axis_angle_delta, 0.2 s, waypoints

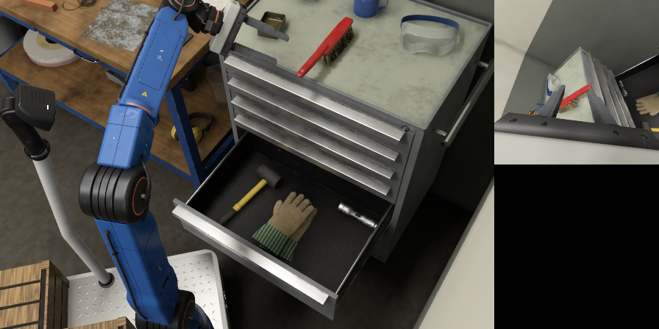R 717 369 1112, 83 -22 -51, -55 -28 -78, 58. Camera 548 -637 2080, 2 57 -82, 98 -17 -9

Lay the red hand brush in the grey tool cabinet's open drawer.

position: 2.5 2.2 -1.2; rotation: 0.81 0.20 -0.54 14.7
